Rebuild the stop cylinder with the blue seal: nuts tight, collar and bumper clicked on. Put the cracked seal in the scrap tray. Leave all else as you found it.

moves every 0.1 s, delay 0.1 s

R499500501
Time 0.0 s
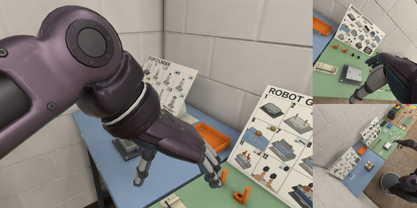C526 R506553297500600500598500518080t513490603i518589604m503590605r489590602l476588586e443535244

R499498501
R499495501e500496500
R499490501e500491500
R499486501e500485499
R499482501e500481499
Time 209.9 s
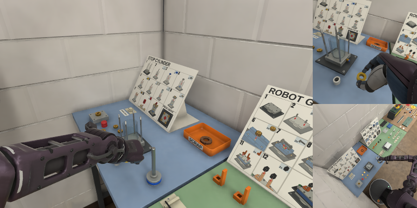C526 R477597359475589539584500554012t513521604i513554605m505537554r492535549l482534544e437533276

R514454498t501507499i501493498
R529467494t500508498i501492497r500501499
R541484492
R547497491t500507499i500494499m500500499
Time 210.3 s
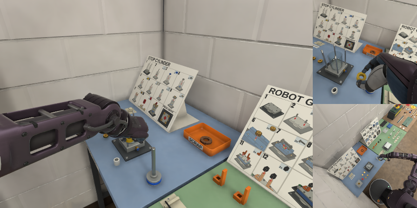C526 R483580357475589539584500555011t514522604i514553604m505537554r491536548l482535543e436529274

R539509493t500508499i500492499
R522517496t501510498i501491498r500500499
R507517498t501511498i502489497
R501510499
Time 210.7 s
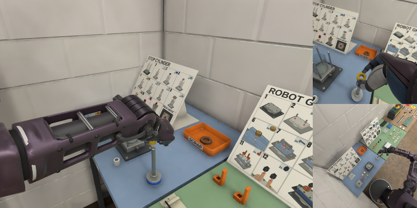C526 R498582355474588539583500555011t513522604i513553605m506537553r491536547l482535543e441533279

Rt500507499i501493498
R499500501t500503499i500496499m500500501r500500501
Rm500500502l501499501
Rt500504499m500500503r500499502
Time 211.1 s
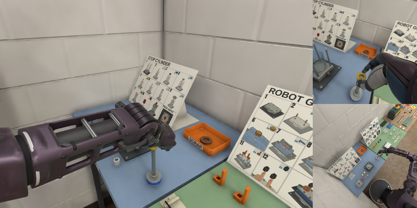C526 R498584354475589539584500555011t513522605i513553605m506537553r492536547l482535543e442534280

R499499501l500499502
R500499501
R500501501
R500503501
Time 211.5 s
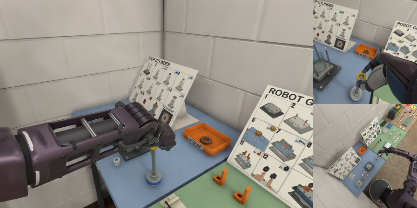C526 R498584354475589539584500555011t513521604i513553605m506537555r492535549l482534545e442534280

R499506501
R499507501
hold
hold
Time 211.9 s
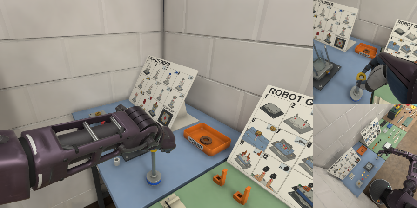C526 R498586354475589539584500555012t513521604i513553605m506537555r492535549l482534545e442535280

hold
R499510501t500506498i501494498r500500501
R499523501t500508498i501492498m500500499r500501500l501501499
R499538501t500509498r500501499
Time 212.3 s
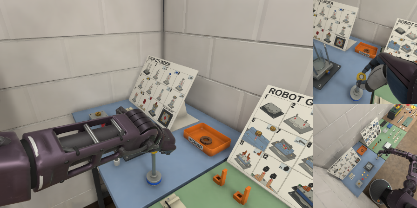C526 R498589354475589539584500555011t513521604i513553605m506537555r492535550l482534545e442535280

R499546501t500510498i501491497m500500498r500501498l500501498e505515509
R499544500t501511498i502490497
R499534501t501512497i502488496
R498524501t501515496i502486495r500500499
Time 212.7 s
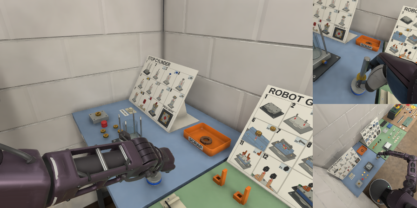C526 R498605354474588539584500555011t513522604i513553605m506537554r492536548l482535543e444541283

R499516501t501512497i502488496m500501499
R499508500t501509498i502491497
Rt501510498
Rt500513497i501489497
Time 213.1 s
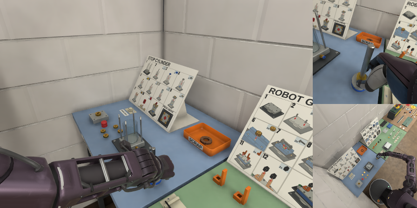C526 R498611354475589539584499555011t514522604i514553605m506538553r492536547l481535543e444545285

R499502501t500515496i501486495
Rt500517495i502485494
R499500501t501520494i503482493
R499497501i503481493
R499493501
R499491501
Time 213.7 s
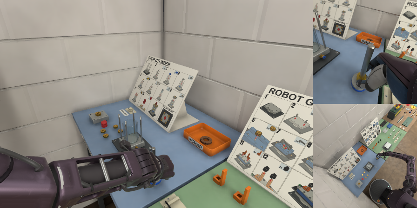C526 R498610354475589539584500555010t513522604i513552604m506538552r492536547l481535543e444544285

R499491501t501514496i502487495
Rt501509498i502492497
R499497501
hold
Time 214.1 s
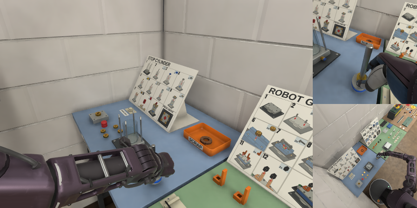C526 R498608354475589539584500555011t513522604i513553605m506538552r492536547l481535543e444543284

hold
hold
R499504501
R499508501
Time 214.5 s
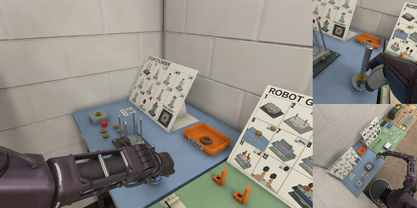C526 R498608354475589539584500555011t513522605i514553605m506538552r492536547l481535543e444543284

R499508501
R499502500t501511497i501489497
Rt501509498i500491498
hold
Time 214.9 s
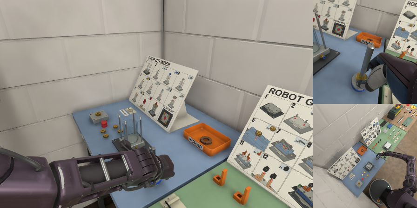C526 R498610354475588539584500555011t513522604i514553605m506538552r492536547l481535543e444544285

Ri501491497
Rt501504499i501495498
R499500501t500501500i501500500
Rt500498500i500502500
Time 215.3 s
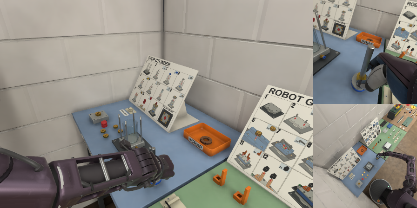C526 R498610354475589539584500555012t514521605i513554605m506538552r492536547l481535543e444544285

Rt500496500i500504500
Rt500492500i500510500m500499502r500500501l500500501
Ri500510500m500499506r500499504l500500503
Rt499497500i499506500m500498506r500499503l500499503
Rm500499506r500498505l501498505
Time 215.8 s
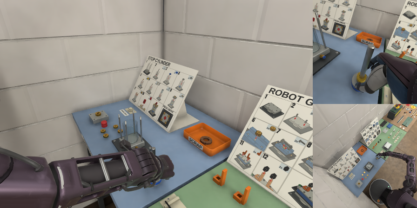C526 R498611354475589539584500555024t513514605i513563605m506537556r492535549l481535545e444544285

Rm500500504r500500503l501498503
Rm500500503r500500503
R501497496r500500502l500500501
R505494488l500500502
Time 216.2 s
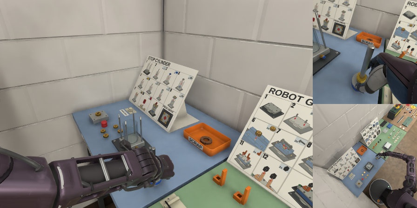C526 R498611354475589539584500555023t513514605i512564605m506536561r492534553l482533548e444544285

R500493478m500500501
R485496470r500500501
R469498472
R457499483
